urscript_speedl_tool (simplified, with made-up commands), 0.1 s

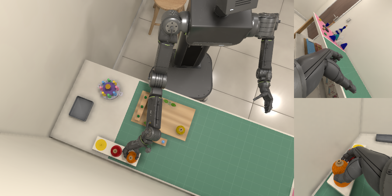R -109 1314 -45, -12 68 -72, -99 1 17, 45, tips 13 10 105, 17 67 105, 4 67 106, -10 62 102, -23 63 92. L 628 1307 241, -66 -10 -74, -74 -8 67, 81, tips 13 10 103, 18 -89 104, 3 -89 105, -11 -90 102, -24 -88 86. Base. Camera 1384, -2 98 21, 100 2 0

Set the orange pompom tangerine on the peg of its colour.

right: speedl(in_tool([0.000, 0.000, 0.000, 0.00, 0.00, 0.00]), a=5)
right: rq_move(119)
right: set_thumb([0.000, 0.000, 0.000])
right: set_index([0.000, 0.000, 0.000])
right: set_middle([0.000, 0.000, 0.000])
right: set_ring([0.000, 0.000, 0.000])
right: set_little([0.000, 0.000, 0.000])
left: speedl(in_tool([0.000, 0.000, 0.000, 0.00, 0.00, 0.00]), a=5)
left: rq_move(0)
left: set_thumb([0.000, 0.000, 0.000])
left: set_index([0.000, 0.000, 0.000])
left: set_middle([0.000, 0.000, 0.000])
left: set_ring([0.000, 0.000, 0.000])
left: set_little([0.000, 0.000, 0.000])
set_base([0.000, 0.000, 0.00])
